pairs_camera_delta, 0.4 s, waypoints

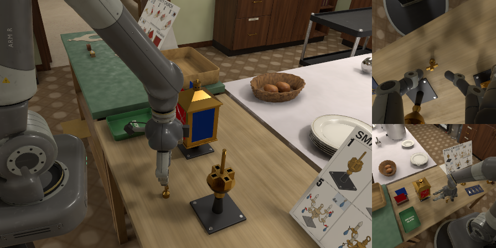R -58 127 865, -1 82 57, 6 -57 82, 49, tips 0 -37 176, 30 125 157, 0 35 178, -30 122 159. Camera 1456, 2 -83 -56

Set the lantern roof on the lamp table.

position x=+6 y=-100 z=-56 rotation rx=+2.5 ry=+26.7 rz=+16.9 grip=-1 thumb thumb_x=+0 thumb_y=+0 thumb_z=+0 index index_x=+0 index_y=-1 index_z=+1 middle middle_x=+0 middle_y=+0 middle_z=+0 ring ring_x=+0 ring_y=+3 ring_z=-2
